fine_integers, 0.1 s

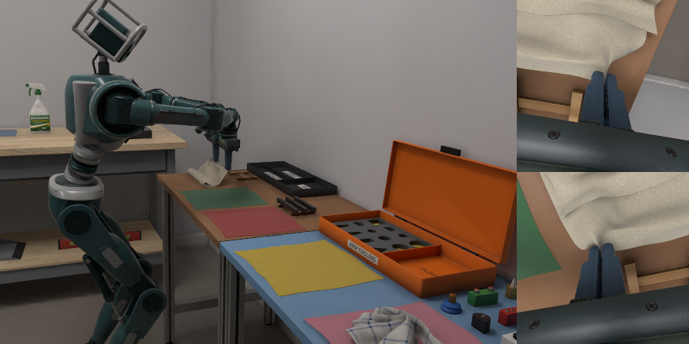R 513 66 69, 0 1 -100, 2 100 1, 2. L 511 221 72, 1 0 -100, 1 100 0, 2. Base. Camera -182 -1872 526, 38 90 -23, 92 -39 3
51331,6625,6922,283,31385,188,197,51137,22101,7177,151,31342,47,190,0,0,0

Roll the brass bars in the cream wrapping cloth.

49607,6655,8262,273,31366,175,315,49416,22129,8464,151,31214,3,0,10,10,0
